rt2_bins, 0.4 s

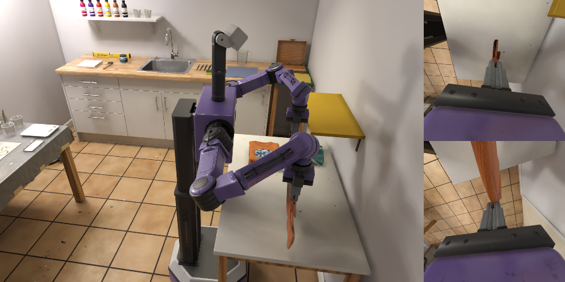R 352 -453 402, 1 1 -100, 99 -14 1, 4. L 411 -20 403, 0 1 -100, 99 -14 0, 4. Base. Camera 145 -1229 1094, -9 84 -53, 99 10 0

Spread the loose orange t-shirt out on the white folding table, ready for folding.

0 128 128 128 128 128 128 254 128 128 128 128 128 128 254 128 128 76
